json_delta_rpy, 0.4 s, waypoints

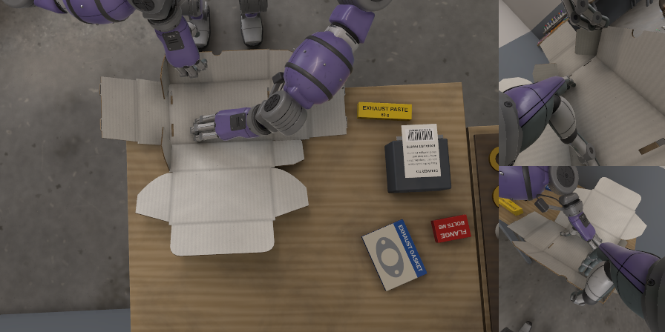R 382 -26 907, -27 19 -94, 96 13 -25, 46, tips 15 16 124, 21 77 126, 4 77 125, -12 78 122. L 534 39 795, 1 -1 -100, -1 100 -1, 96, tips 15 37 105, 22 -131 106, 4 -135 104, -13 -131 104. Base. Camera 759 74 2057, -10 0 -99, 4 100 -1

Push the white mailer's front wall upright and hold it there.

{"right": {"position": {"x": 4.8, "y": 20.8, "z": -44.5}, "rotation": {"roll": -11.4, "pitch": -11.0, "yaw": -3.7}, "thumb": {"thumb_x": 0.1, "thumb_y": -0.3, "thumb_z": 0.0}, "index": {"index_x": 0.0, "index_y": 0.0, "index_z": 0.1}, "middle": {"middle_x": 0.0, "middle_y": 0.9, "middle_z": 0.3}, "ring": {"ring_x": 0.0, "ring_y": 0.0, "ring_z": -0.1}}, "left": {"position": {"x": -2.9, "y": 2.0, "z": -14.9}, "rotation": {"roll": 2.2, "pitch": 0.8, "yaw": -0.2}, "thumb": {"thumb_x": 0.3, "thumb_y": -2.1, "thumb_z": 3.3}, "index": {"index_x": -2.4, "index_y": 1.8, "index_z": 2.0}, "middle": {"middle_x": 1.0, "middle_y": 10.0, "middle_z": 8.2}, "ring": {"ring_x": 0.2, "ring_y": 0.7, "ring_z": -0.2}}, "base": {"forward": 0.0, "left": -0.1, "turn_left": 0.0}}
